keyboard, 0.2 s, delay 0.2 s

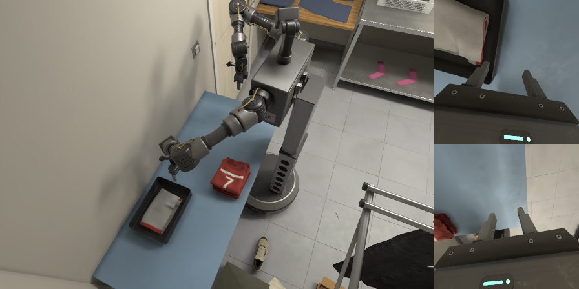R 69 1277 1217, 0 100 0, 37 0 93, 46. L -322 1444 678, -7 99 -15, 41 16 90, 72. Base. Camera 1573, -5 85 52, 100 6 0

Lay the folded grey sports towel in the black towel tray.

L> d1
